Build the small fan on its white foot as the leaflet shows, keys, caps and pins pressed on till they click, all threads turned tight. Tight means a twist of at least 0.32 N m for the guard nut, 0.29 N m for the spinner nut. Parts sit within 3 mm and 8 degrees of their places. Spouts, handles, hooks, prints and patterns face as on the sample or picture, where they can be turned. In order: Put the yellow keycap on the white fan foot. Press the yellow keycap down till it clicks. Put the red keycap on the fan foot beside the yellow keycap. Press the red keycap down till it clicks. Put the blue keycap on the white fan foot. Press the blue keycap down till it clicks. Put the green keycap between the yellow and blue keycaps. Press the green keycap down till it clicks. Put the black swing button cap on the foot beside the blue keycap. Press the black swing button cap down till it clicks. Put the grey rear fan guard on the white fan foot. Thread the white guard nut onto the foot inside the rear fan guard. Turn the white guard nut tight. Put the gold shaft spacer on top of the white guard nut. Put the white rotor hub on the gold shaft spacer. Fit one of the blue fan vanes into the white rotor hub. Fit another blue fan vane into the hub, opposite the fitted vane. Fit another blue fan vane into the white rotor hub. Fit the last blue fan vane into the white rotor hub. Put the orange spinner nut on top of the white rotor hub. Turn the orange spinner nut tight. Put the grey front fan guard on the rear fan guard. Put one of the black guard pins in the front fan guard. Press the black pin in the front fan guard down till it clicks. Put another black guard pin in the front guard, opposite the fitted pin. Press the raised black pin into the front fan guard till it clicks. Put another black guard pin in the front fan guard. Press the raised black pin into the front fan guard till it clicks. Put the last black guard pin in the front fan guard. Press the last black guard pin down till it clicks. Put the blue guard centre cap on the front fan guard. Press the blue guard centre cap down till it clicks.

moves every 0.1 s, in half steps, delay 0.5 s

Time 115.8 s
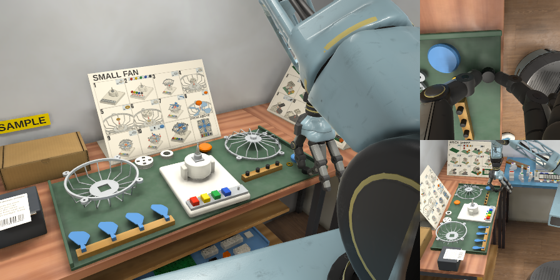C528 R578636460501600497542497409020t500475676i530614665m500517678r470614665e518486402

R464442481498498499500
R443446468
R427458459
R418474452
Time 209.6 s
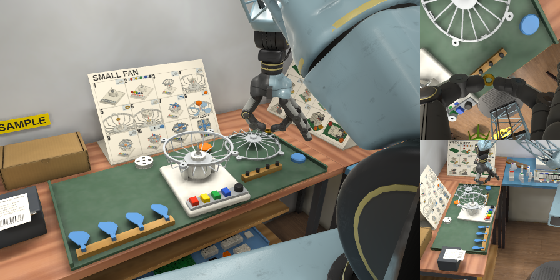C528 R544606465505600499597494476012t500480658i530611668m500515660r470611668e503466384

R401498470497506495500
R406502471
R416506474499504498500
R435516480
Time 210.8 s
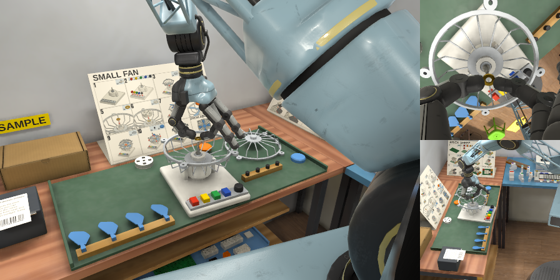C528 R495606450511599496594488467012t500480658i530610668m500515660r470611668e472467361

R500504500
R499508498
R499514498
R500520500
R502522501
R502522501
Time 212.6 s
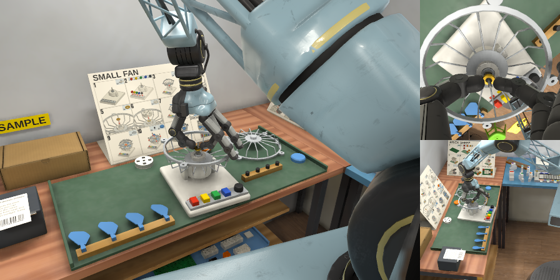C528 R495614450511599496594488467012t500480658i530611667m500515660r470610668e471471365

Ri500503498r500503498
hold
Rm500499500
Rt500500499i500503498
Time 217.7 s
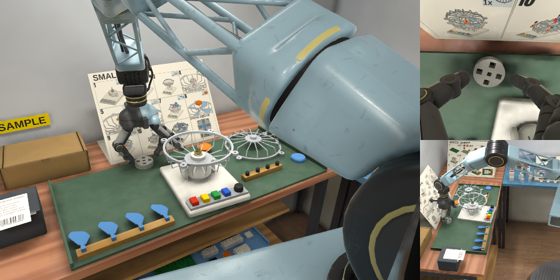C528 R452634471503600502587496549064t500455670i530624657m500543673r470619662e468494379

R502504501t500501499m500500501
Rt500499505i500497503m500496502r500504497
R500500500t500499506i500493506r500501500
Rt500501503m500494498r500498502
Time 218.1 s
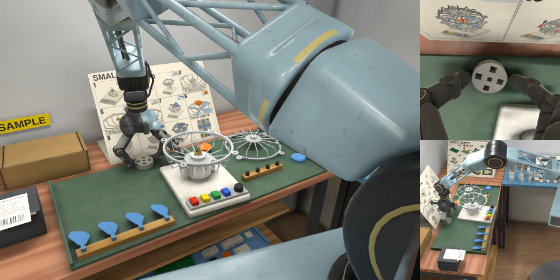C528 R452638471503600502587497549060t500457668i530624657m500541670r470619662e467497380

Rt500502500i500493506m500495497r500495504
Ri500493505r500495504
hold
R500502500i500497502m500496498r500497502
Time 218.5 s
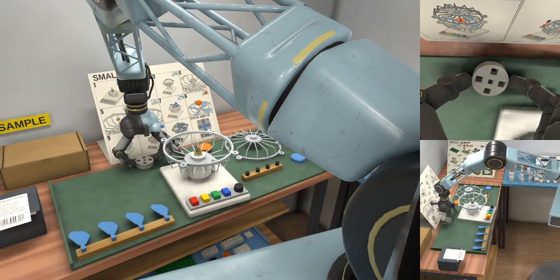C528 R452639471503600502587496549056t500460663i530624657m500539667r470619662e467498380

R502492501i500496503
R502478499
R502458499501498498500m500497499r500497502e497474482
R503440497500496500500t500504498i500499500r500496502e500462479
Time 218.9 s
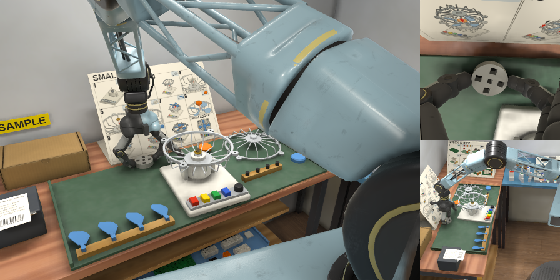C528 R452638471503600502587497549054t500460666i530616665m500537666r470616664e468497380

R508422494500492500500
R521412492500490500500r500496502
R533408487500488500500i500497502m500496499r500496502
R544412480498488499500
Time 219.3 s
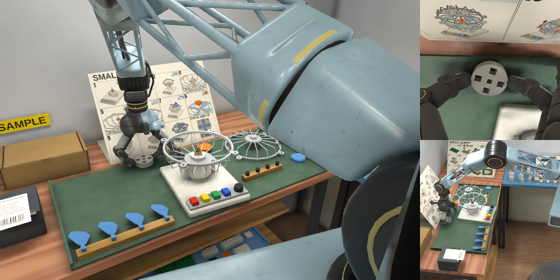C528 R452637471503600502587497549054t500459666i530610668m500537665r470613666e468496380

R556422473498488499500
R566432468499490498500
R578448463501490498500
R581460460500488500500
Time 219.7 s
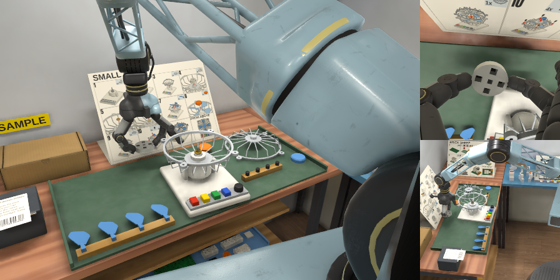C528 R454622470503600502585496553054t500460665i530609669m500537665r470609669e469485375

R588472458498488499500
R588482458498488499500
R586494459498490499500
R576502463499490498500
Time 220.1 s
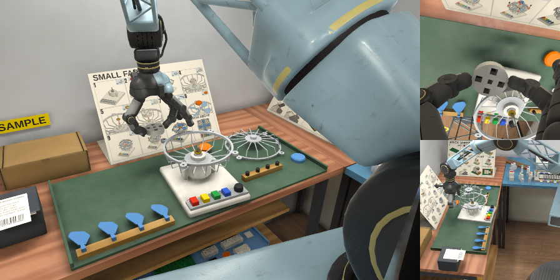C528 R465605465503600503580496560054t500460665i530606671m500537665r470606670e477469369

R558516474499494498500
R537528482498496499500
R517528491498498499500
R507520498
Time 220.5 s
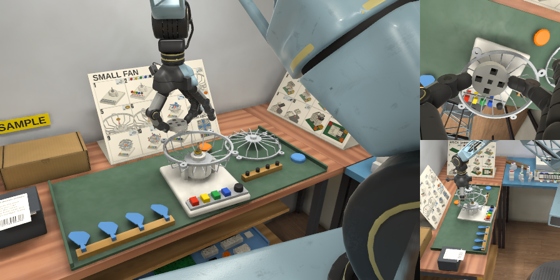C528 R482599457502600503574496567054t500460665i530606671m500537665r470606670e487456364

hold
hold
R500500500
R500500500
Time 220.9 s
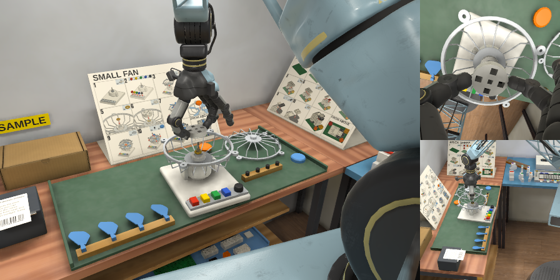C528 R494602450502600503571497570054t500460665i530606671m500537665r470606670e493452364

hold
R500502500
R498508499
R498514499
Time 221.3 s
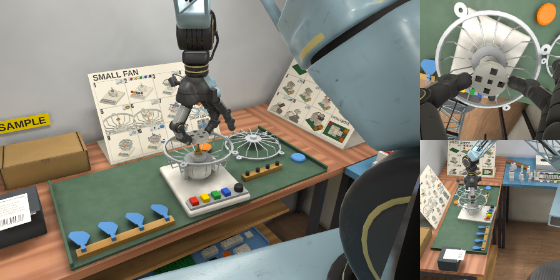C528 R495604450502600502570497571054t500460665i530606671m500537665r470606670e493453366

R500516500
R502512501
R500508500
hold
hold
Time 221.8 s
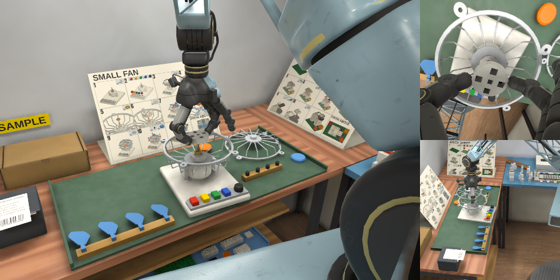C528 R495605450502600502571497571054t500460665i530606671m500537665r470606670e493454366

hold
R500502500t500501500i500501499r500501500
R500508500i500503498m500497499r500503499
R500516500i500505497r500504498
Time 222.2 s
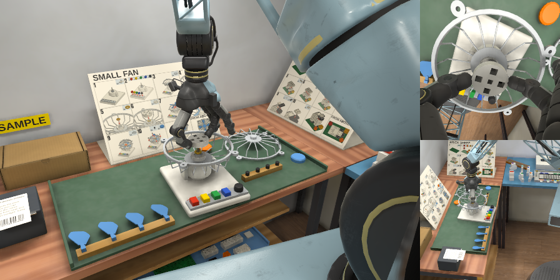C528 R495608450503600502571497571054t500460665i530606671m500537665r470606670e492455367

R500520500t500501500i500506496m500498499r500505497
R500522500i500506496r500505496
R502520501i500505496r500505496
R500514500i500504497r500505497
R500508500i500503497r500504497
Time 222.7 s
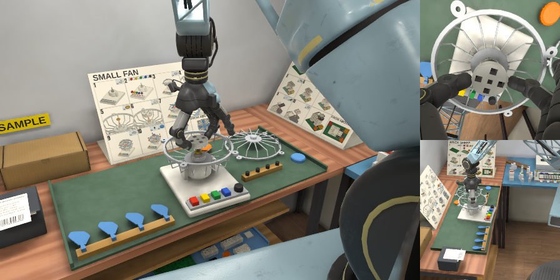C528 R495609450503600502571497571054t500460665i530606671m500537665r470607670e492456368

Rt500501499i500503498
Rr500503497
Ri500502499
hold
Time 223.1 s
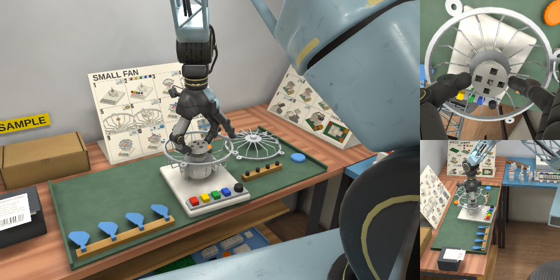C528 R495613450503600502571497571055t500459665i530613666m500538665r470612666e492458370

Rm500499499r500505496
Rt500501500m500499500r500501499
R500498500t500500501m500500501r500499501
Rm500501502
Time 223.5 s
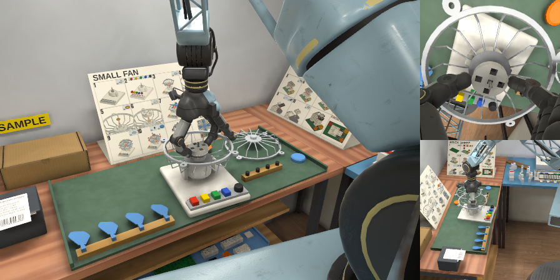C528 R495614450502600502571497571055t500459665i530617663m500538665r470613667e492458370

Rt500499502m500501502
Rt500498503m500501503
Rt500497505m500502505
Rt500498503i500502498m500502504r500504497
Ri500504496r500507494
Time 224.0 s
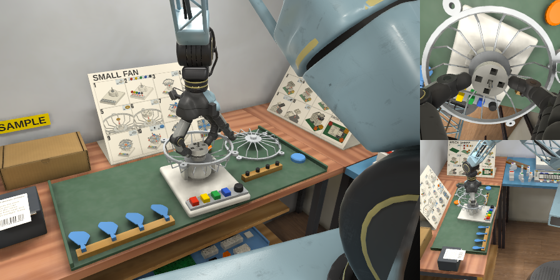C528 R495614450502600502571497571056t500459665i530618663m500539665r470613667e492458370

Ri500505495
Ri500505496r500505495
Rt500500499r500508493
Rr500508493
hold
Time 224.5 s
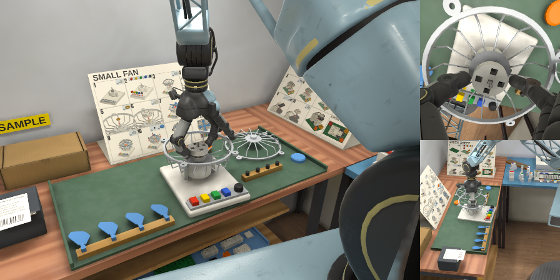C528 R495614450502600502571497571062t500456670i530618663m500542671r470614666e492458370

hold
R500486500r500505496e495494490
R501472498t500502497m500498497r500504497
R497454495500494500500t500505492m500495492
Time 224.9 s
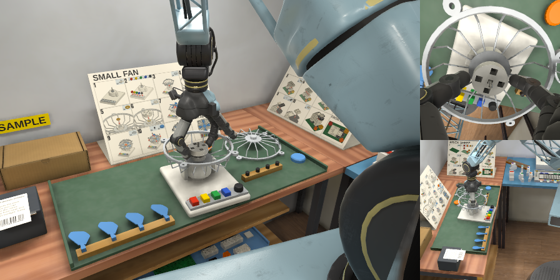C528 R495614450502600502571497571063t500456670i530624657m500542671r470617664e492458370

R491446489500484500500t500508489m500492489
R476448470500468500500t500510491m500490492
R459460450500454500500t500508495m500490496
R450474439500442500500m500490499
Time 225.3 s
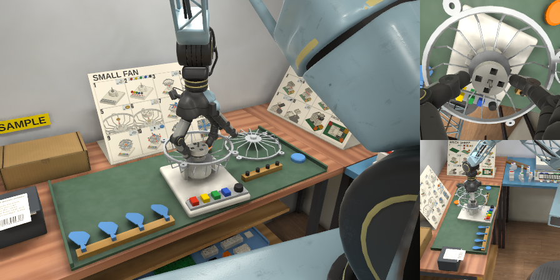C528 R495613450503600502571497571063t500456669i530624657m500542671r470622660e491458370

R448488436500438500500t500503500m500489500
R448496436498436499500t500503501m500495500
R447500436498436499500t500504501m500496500
R446500437500436500500t500505501m500498500
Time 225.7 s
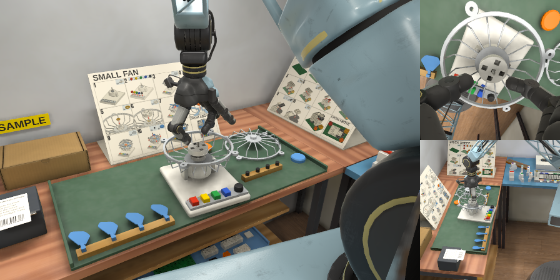C528 R493603447502600503562497578046t500464660i530624657m500533661r470623658e494451363

R447500436500436500500t500505500
R447498436498436499500t500505500
R449500434498436499500t500504500
R448500436498438499500t500499500i500499501m500498500r500500499
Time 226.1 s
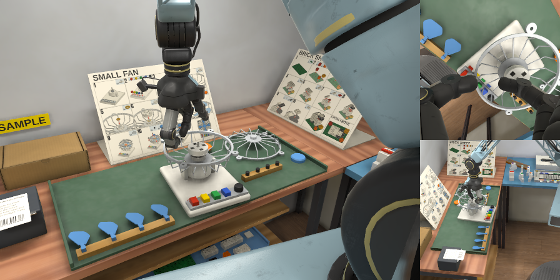C528 R482600434501600504523496597029t500470657i530624657m500522660r470623658e497444356

R448502436500438500500t500501500i500501500m500499500r500501499
R446504437500436500500
R448508436498436499500t500502500m500501500
R448510438498438499500t500502500r500504496
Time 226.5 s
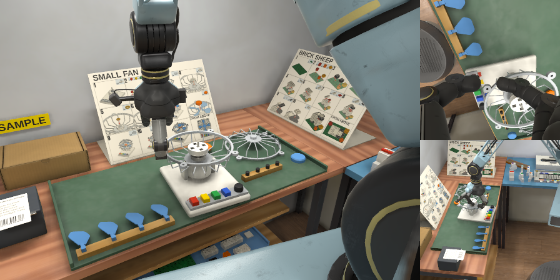C528 R471600421499600503476497597022t500475658i530624657m500520660r470623658e498440351

R448514438498438499500
R448518438500436500500
R450524439500436500500r500504496
R453532442500436500500
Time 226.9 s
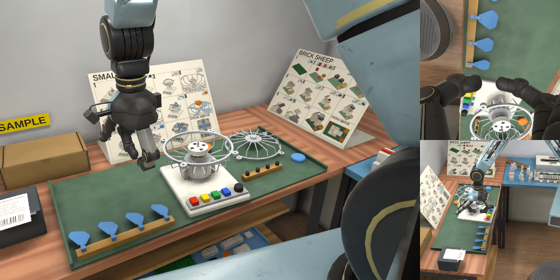C528 R460600408498600503435497576020t500476658i530625657m500519660r470621660e499438347

R454540444498436499500e471522512
R459548450498436499500
R462554455500438500500
R471562466499444502500
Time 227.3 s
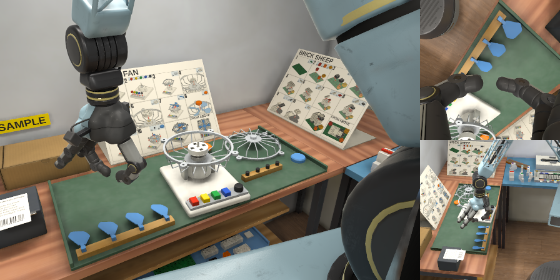C528 R449603395498600501408498539019t500477658i530624658m500520660r470621660e497438346

R478566475499450502500
R490560486500460500500
R494550492500472500500
R497536497500484500500
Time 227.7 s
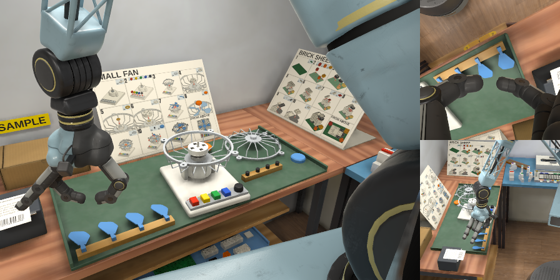C528 R440611383499600500400499494019t500478658i530624658m500520660r470621660e491443349

R500524500499492502500
R500510500
hold
hold
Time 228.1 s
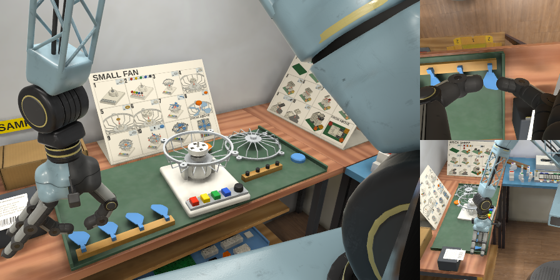C528 R435624378499600499409498458019t500478658i530624658m500520660r470621660e484451355

hold
R501510502502500499500
R499520504
R498532501
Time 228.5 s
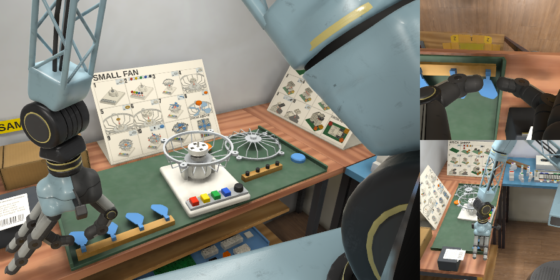C528 R434630377498600498413498451019t500478658i530624658m500520660r470621660e481455358

R498536501
R502530501
R502516501
R502506501
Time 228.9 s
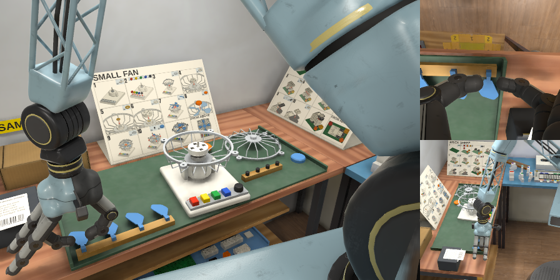C528 R435631378499600499413499451019t500478658i530624658m500520660r470621660e481456358

hold
hold
Rt500501500m500498500r500503497
Rt500504500m500495500
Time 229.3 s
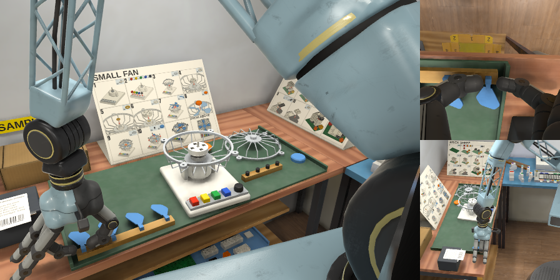C528 R434637378499600500413499451019t500478658i530624658m500520660r470621660e476460359

hold
Rm500495500
Rt500503500m500495500
Rm500495500
Rt500503500m500495500
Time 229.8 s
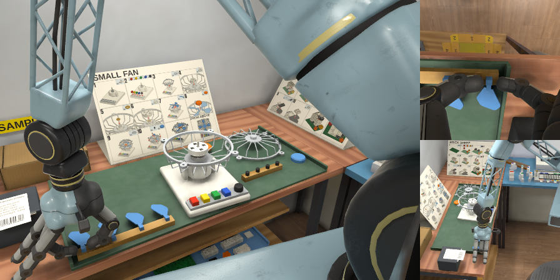C528 R434637378499600500413499451018t500478657i530624658m500520660r470621660e476461359

Rt500499500m500499499
Rt500501499i500498501m500497498r500502498
Ri500494505r500498502
Rt500503499i500492506m500496498r500495504
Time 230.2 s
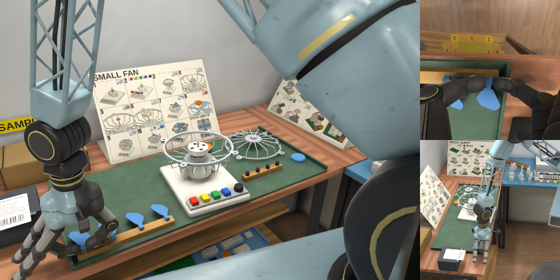C528 R434637378499600500413499451009t500482657i530624658m500514660r470620661e476461359

Ri500494504r500495504
Ri500497502r500495504
Rr500496503
Ri500503498
